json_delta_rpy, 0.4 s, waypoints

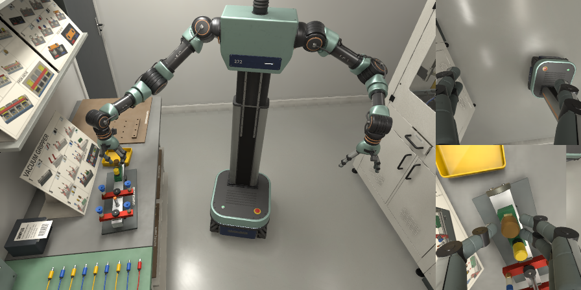R 498 -575 125, -2 7 -100, -6 100 7, 30, tips 0 -24 145, 12 23 147, -12 23 147. L 378 502 138, 0 0 -100, 0 -100 0, 126, tips 0 75 145, 12 -74 147, -12 -74 147. Base. Camera 1345 5 1046, -74 -10 -66, -14 99 1

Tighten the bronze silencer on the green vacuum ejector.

{"right": {"position": {"x": 1.1, "y": 1.8, "z": -0.8}, "rotation": {"roll": 0.2, "pitch": 0.0, "yaw": 51.5}, "thumb": {"thumb_x": 0.0, "thumb_y": -0.1, "thumb_z": 0.0}, "index": {"index_x": 0.0, "index_y": -0.3, "index_z": -0.1}, "middle": {"middle_x": 0.0, "middle_y": 0.1, "middle_z": -0.1}}, "left": {"position": {"x": 0.0, "y": 0.1, "z": -0.1}}}
